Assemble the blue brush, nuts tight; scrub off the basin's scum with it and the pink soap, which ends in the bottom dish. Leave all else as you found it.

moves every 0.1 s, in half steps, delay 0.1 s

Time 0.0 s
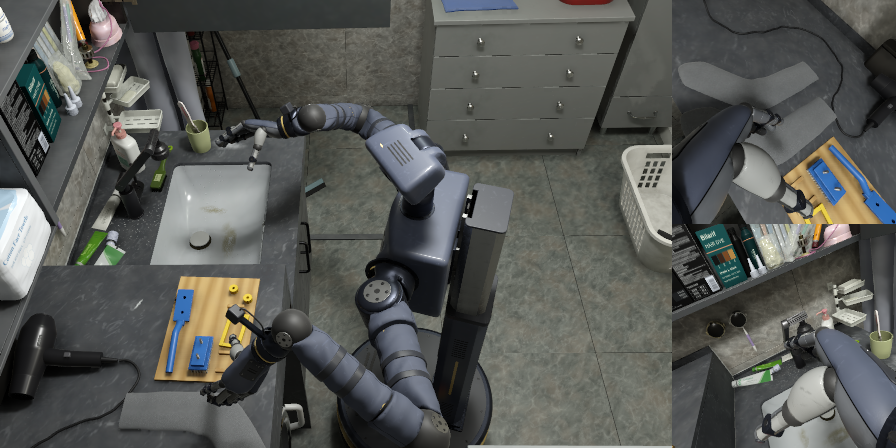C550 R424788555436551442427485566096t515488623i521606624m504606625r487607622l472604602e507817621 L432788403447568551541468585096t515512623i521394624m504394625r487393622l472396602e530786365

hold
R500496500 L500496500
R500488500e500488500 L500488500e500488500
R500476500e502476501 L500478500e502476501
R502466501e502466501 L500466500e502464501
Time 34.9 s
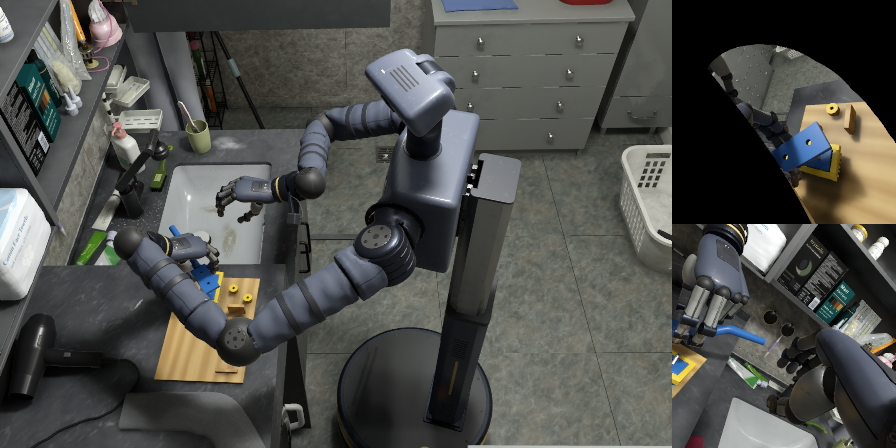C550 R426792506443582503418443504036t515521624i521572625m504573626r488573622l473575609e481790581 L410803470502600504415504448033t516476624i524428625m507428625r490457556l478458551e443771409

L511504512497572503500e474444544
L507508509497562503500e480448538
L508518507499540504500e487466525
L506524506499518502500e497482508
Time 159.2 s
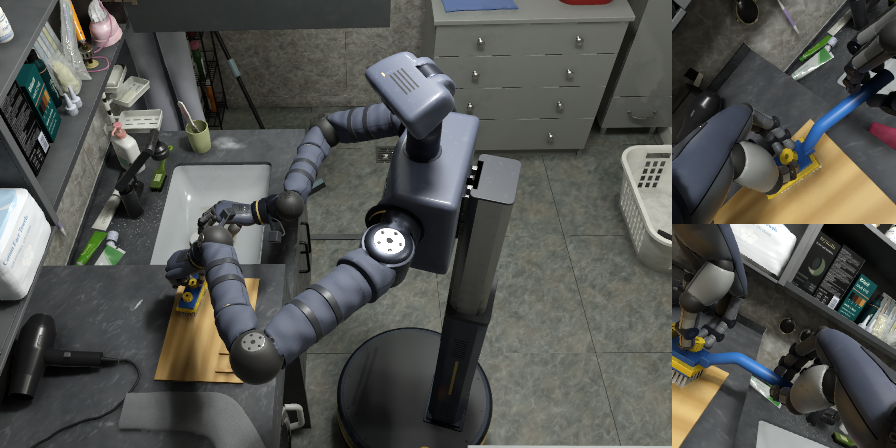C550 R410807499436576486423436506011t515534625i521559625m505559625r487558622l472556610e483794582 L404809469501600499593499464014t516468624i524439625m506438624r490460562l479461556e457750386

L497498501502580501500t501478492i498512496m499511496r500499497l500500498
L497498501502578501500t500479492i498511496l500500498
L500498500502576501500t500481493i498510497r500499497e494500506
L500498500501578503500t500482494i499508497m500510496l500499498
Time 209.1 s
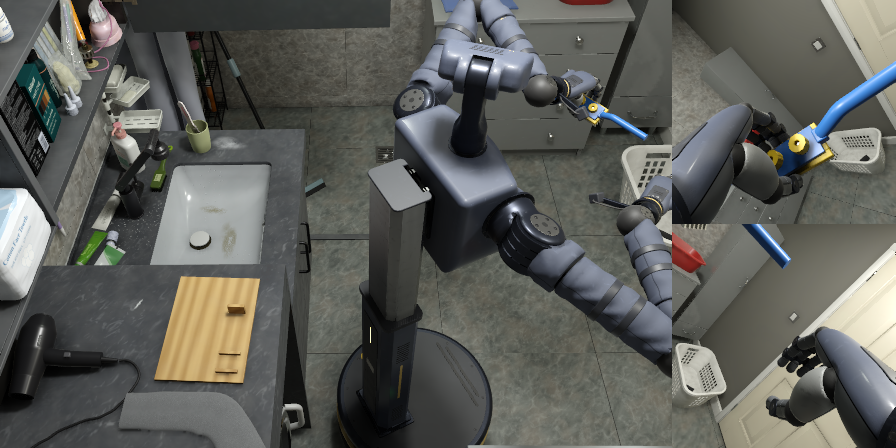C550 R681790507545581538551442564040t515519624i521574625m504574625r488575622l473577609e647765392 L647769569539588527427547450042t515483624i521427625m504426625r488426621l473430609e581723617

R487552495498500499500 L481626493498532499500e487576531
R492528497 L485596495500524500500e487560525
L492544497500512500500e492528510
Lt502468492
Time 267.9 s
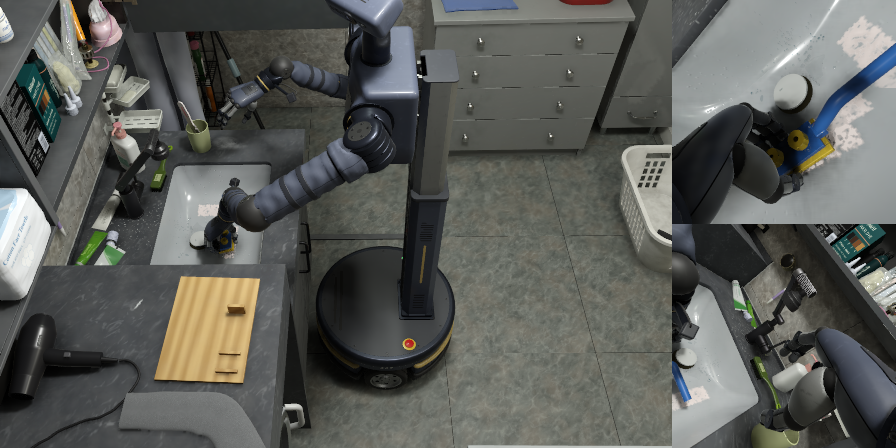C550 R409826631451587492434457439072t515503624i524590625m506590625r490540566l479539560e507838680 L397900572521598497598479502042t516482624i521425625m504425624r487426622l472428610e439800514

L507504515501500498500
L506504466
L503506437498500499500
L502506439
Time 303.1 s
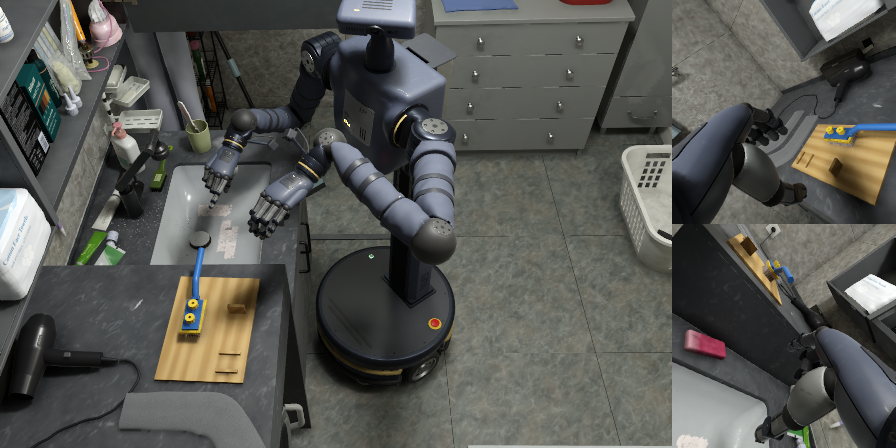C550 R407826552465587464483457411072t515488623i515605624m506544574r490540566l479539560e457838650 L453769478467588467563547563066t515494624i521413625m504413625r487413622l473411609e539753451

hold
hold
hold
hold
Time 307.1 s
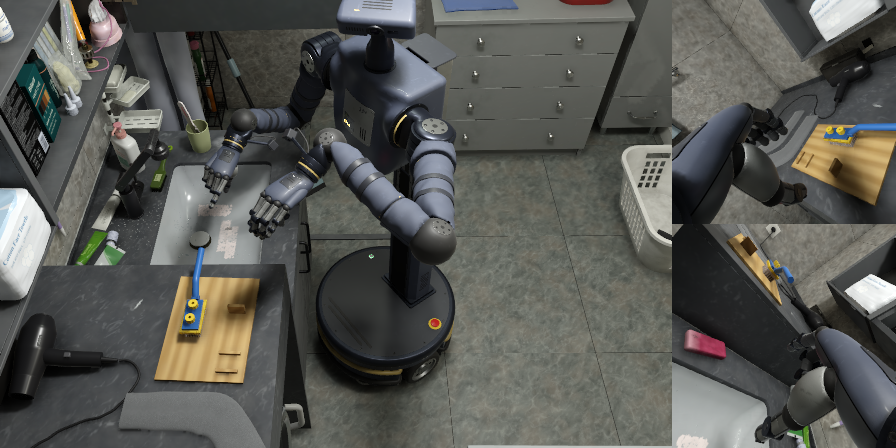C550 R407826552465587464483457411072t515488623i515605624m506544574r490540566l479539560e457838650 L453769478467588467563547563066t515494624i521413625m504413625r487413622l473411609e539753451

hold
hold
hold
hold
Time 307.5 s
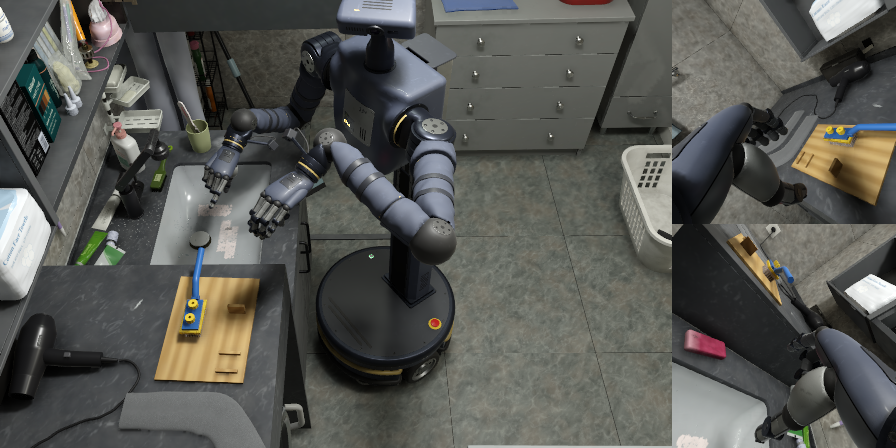C550 R407826552465587464483457411072t515488623i515605624m506544574r490540566l479539560e457838650 L453769478467588467563547563066t515494624i521413625m504413625r487413622l473411609e539753451

hold
hold
hold
hold
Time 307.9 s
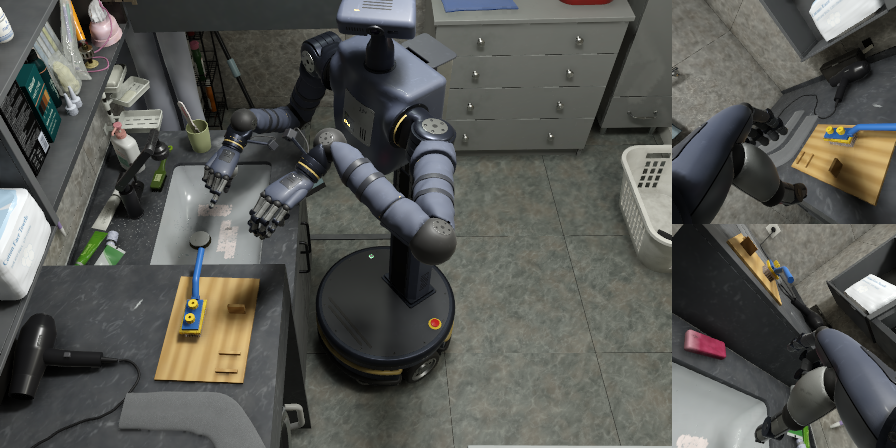C550 R407826552465587464483457411072t515488623i515605624m506544574r490540566l479539560e457838650 L453769478467588467563547563066t515494624i521413625m504413625r487413622l473411609e539753451

hold
hold
hold
hold
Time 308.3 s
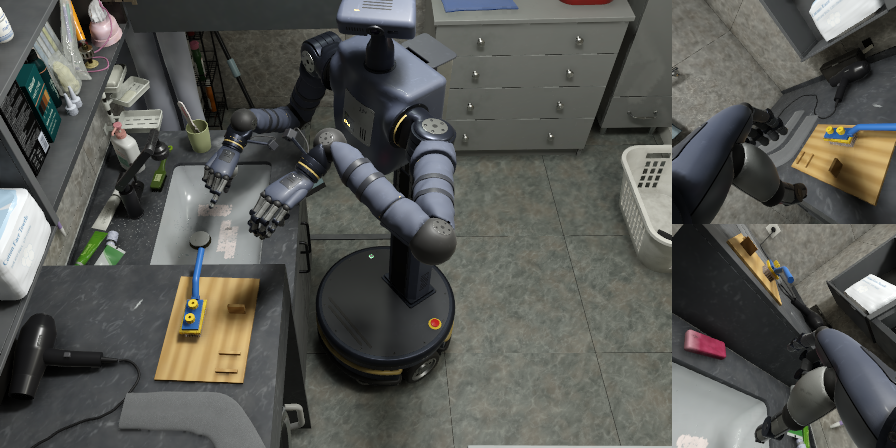C550 R407826552465587464483457411072t515488623i515605624m506544574r490540566l479539560e457838650 L453769478467588467563547563066t515494624i521413625m504413625r487413622l473411609e539753451

hold
hold
hold
hold
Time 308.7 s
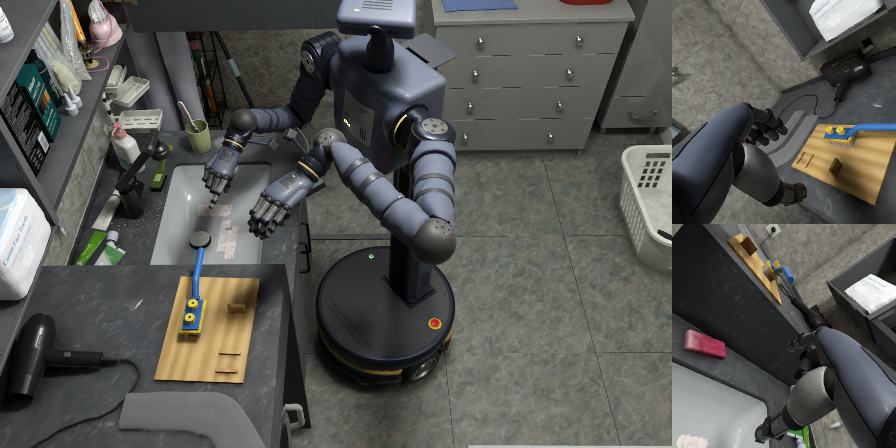C550 R407826552465587464483457411072t515488623i515605624m506544574r490540566l479539560e457838650 L453769478467588467563547563066t515494624i521413625m504413625r487413622l473411609e539753451

hold
R501502498t500502501i500498501
R504510489502494505500t500515502i500484502
R509520474509488512500t500517502i500482502
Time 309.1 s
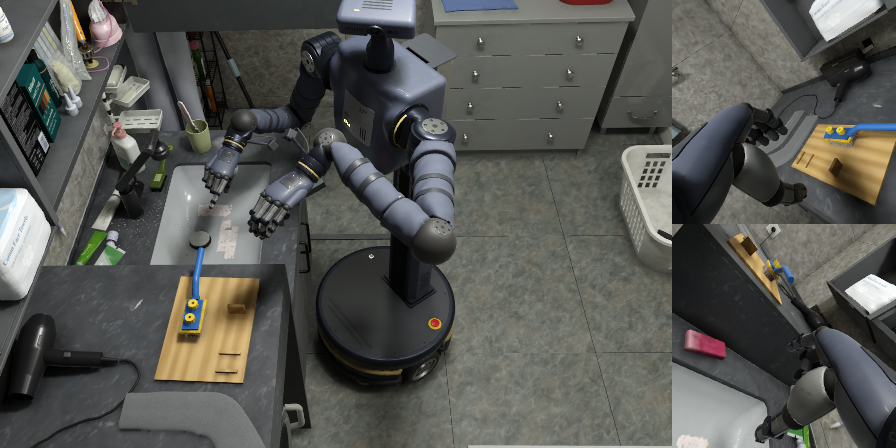C550 R407826552465587464484457411071t515488623i515605624m506544574r490540566l479539560e457838650 L453769478467588467563547563066t515494624i521413625m504413625r487413622l473411609e539753451

R517536451515478518500
R524552430519468524500t500509499i500497499
R530564415524462529500t500502500i500497500
R532568409525460532500i500499500e467500442
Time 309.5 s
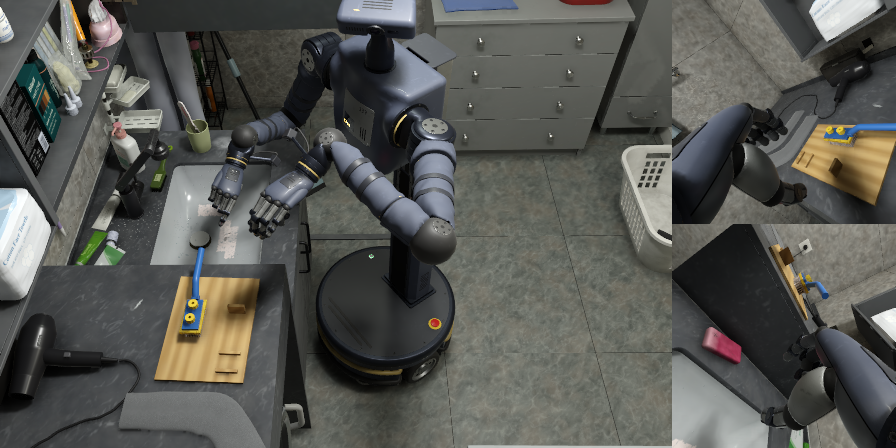C550 R411835540458585468507467406045t515506625i515588625m506544574r490540566l479539560e452837646 L453769478467588467563547563066t515494624i521413625m504413625r487413622l473411609e539753451

R532570408524464529500t500505500i500493500m500500499r500500499l500500499e478502431
R534570410521470524500t500502500i500499500m500500501r500501500l500501500e483502426
R532566414521474520500i500497500m500499500l500501500e488500426
R528558421517476519500t500499500i500502500m500500501r500500501l500500501e491498429
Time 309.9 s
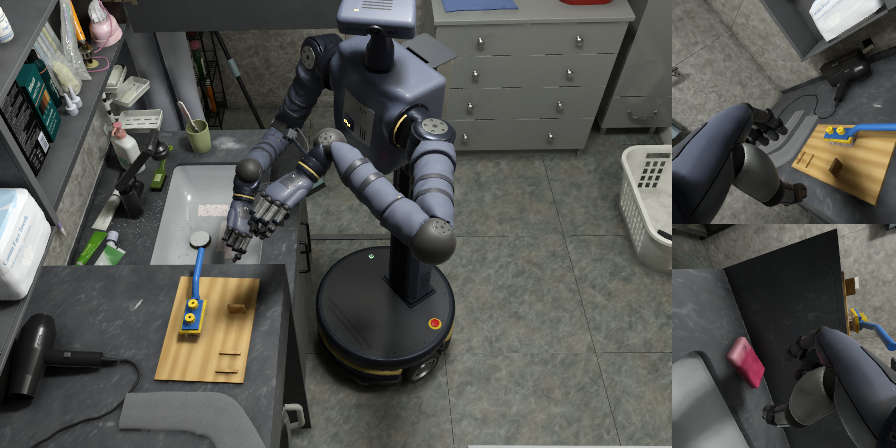C550 R417850521449581471534488407040t515509625i515584625m506544574r490540566l479539559e447837632 L453769478467588467563547563066t515494624i521413625m504413625r487413622l473411609e539753451

R521542441512482513500
R514528465507488509500
R508514484
Rr500500499
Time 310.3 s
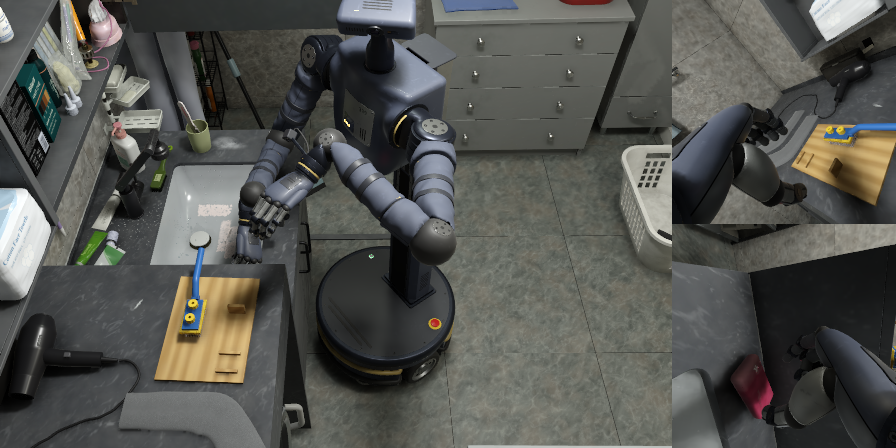C550 R421858510445579472546500411041t515508625i515585625m506544575r490540567l479539560e445837620 L453769478467588467563547563066t515494624i521413625m504413625r487413622l473411609e539753451

R500500500
hold
R498502499
R492516497
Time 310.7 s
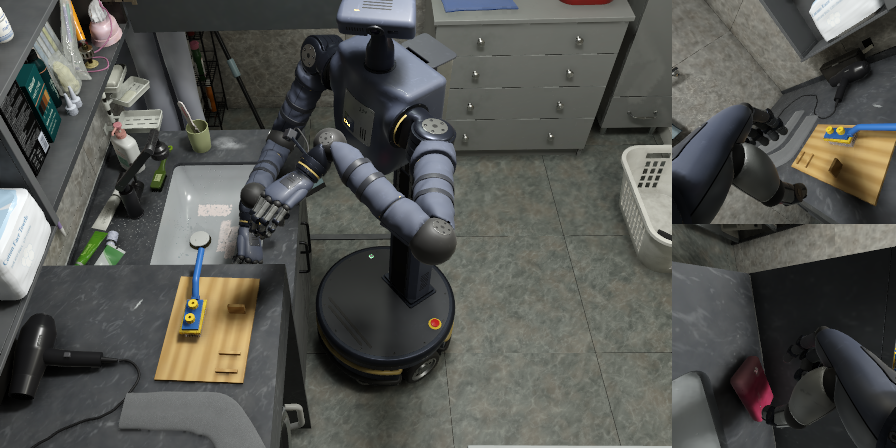C550 R421859509445579472546500411041t515508625i515585625m506544575r490540566l479539560e445837619 L453769478467588467563547563066t515494624i521413625m504413625r487413622l473411609e539753451

R485530495
R481542493
R480546491
R484542490
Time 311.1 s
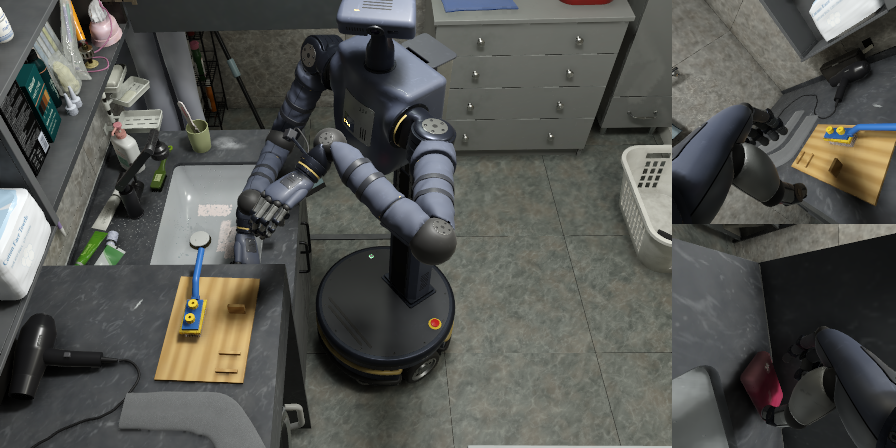C550 R417866508445579472546500411041t515508625i515585625m506544575r490540566l479539560e445837619 L453769478467588467563547563066t515494624i521413625m504413625r487413622l473411609e539753451

R487534493
R492520497
hold
hold
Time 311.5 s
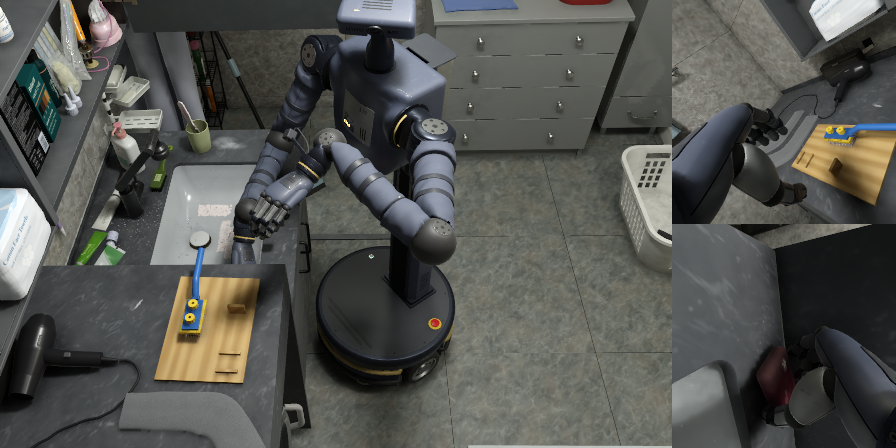C550 R415872507445579472546500411041t515508625i515585625m506544575r490540566l479539560e445837618 L453769478467588467563547563066t515494624i521413625m504413625r487413622l473411609e539753451

Rt500503500i500496500
Rt500510500i500489500
Rt500510500
Rt500508500i500499500
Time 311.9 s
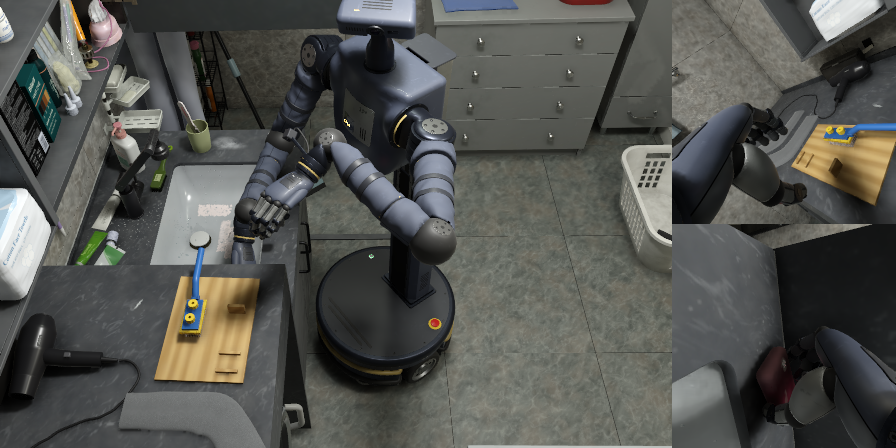C550 R415872507445579472546500411034t515512625i515580626m506544575r490540566l479539560e445837618 L453769478467588467563547563066t515494624i521413625m504413625r487413622l473411609e539753451

Rt500504499i500494499m500500499l500500499
Rt501512498i501486498m500500497r500500497l500500497
Rt501517497i502478496l501500497
Ri502481497m500500497r500500497
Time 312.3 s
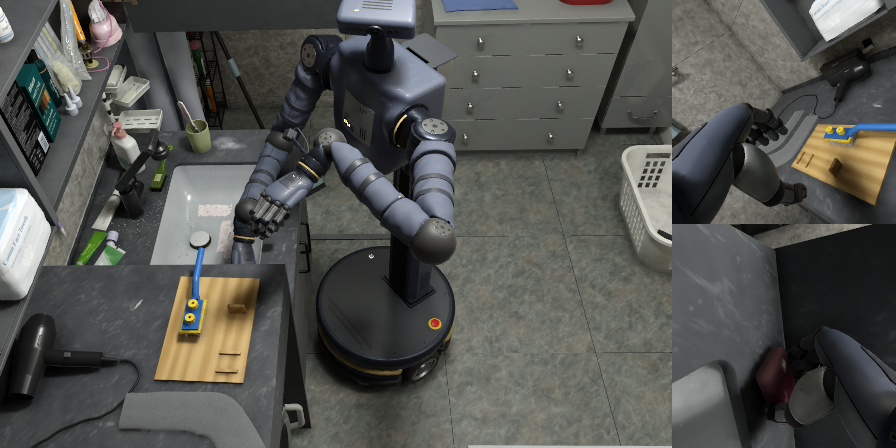C550 R415872507445579472546500411033t515513624i515578625m506544573r490540564l479539558e445837618 L453769478467588467563547563066t515494624i521413625m504413625r487413622l473411609e539753451

Rt501521497i502478496m500500497r500500497l501501497
Ri502479496m500500497
Rm500500497r500500497
R500496500t501522496m500500497r500500497l500500498
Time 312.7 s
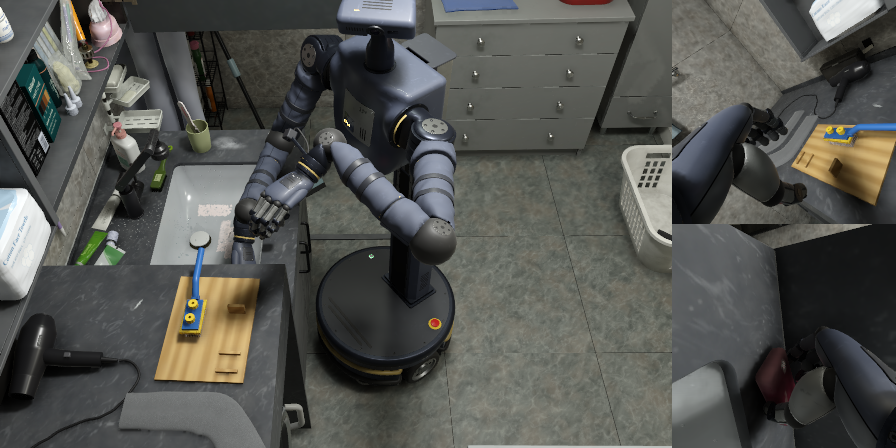C550 R415872507445579472546500411032t515513624i515577625m506544569r490540561l479540555e445837618 L453769478467588467563547563066t515494624i521413625m504413625r487413622l473411609e539753451

R506484502
R513470507m500500497r500501497l500500498
R517454512
R517440519m500500497l500501498
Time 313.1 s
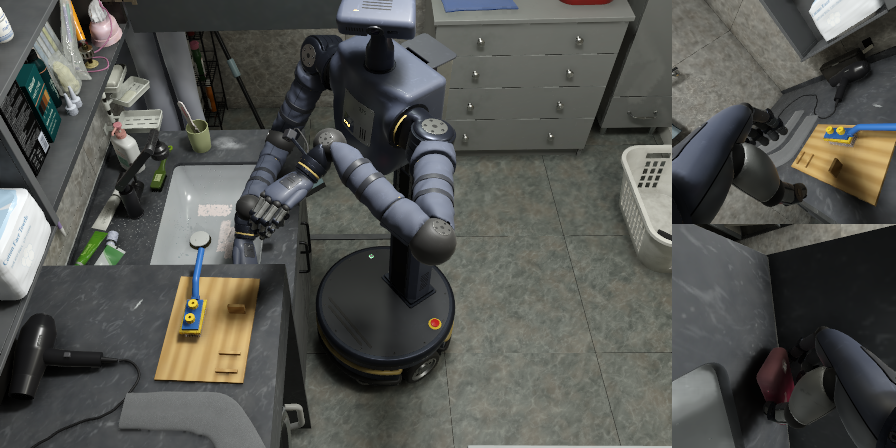C550 R417867508445579472546500411032t515513624i515577625m506544566r491540558l479540553e445837619 L453769478467589467563547563066t515494624i521413625m504413625r487413622l473411609e539753451

R507432528502502501500
R492430540501506498500m500501498r499501499e491496520
R472426556501510498500
R462424567501510498500
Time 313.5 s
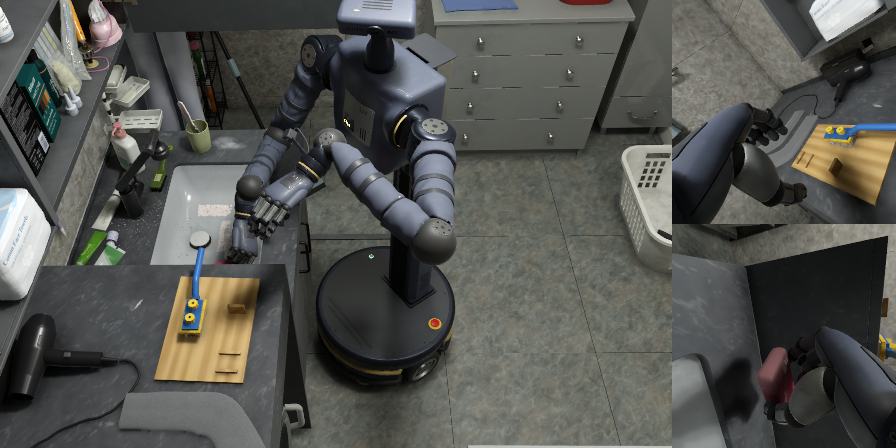C550 R417853515445579473543499410032t515513624i515577625m506544563r490541557l479541551e443836622 L453769478467588467563547563066t515494624i521413625m504413625r487413622l473411609e539753451

R455426569501510498500r500502499l500501499
R459432562501510498500
R469448546500508500500
R479466529500506500500
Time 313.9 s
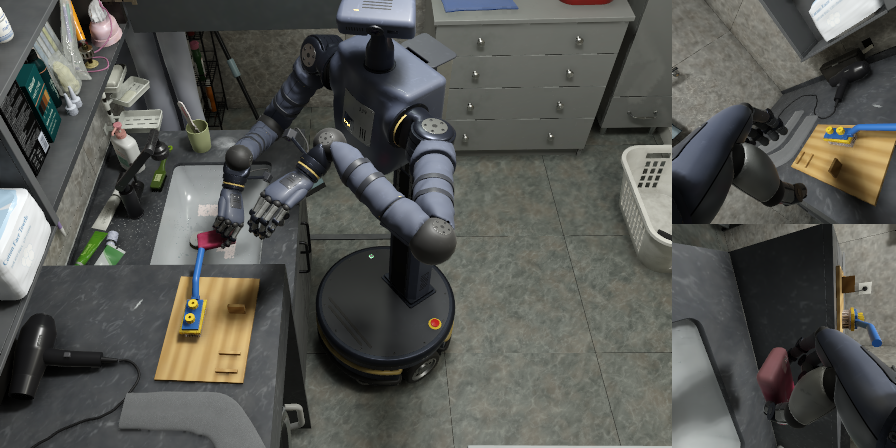C550 R408838529444580477537499407033t515513624i515577625m506545563r490543556l478542551e437832631 L453769478467588467563547563066t515494624i521413625m504413625r487413622l473411609e540753451

R489484513
hold
hold
hold
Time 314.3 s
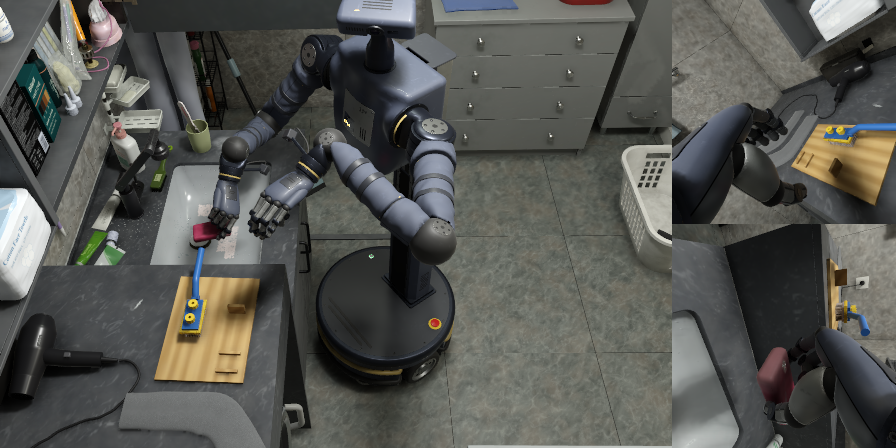C550 R406835531444580478535499406033t515513624i515577625m506545563r490543556l478542550e435830633 L453769478467588467563547563066t515494624i521413625m504413625r487413622l473411609e540753451

hold
R502508501e503512497 L500510500e500510500
R502526501e503530497 L500526500e500526500
R500540500e501542498 L500540500e500542500
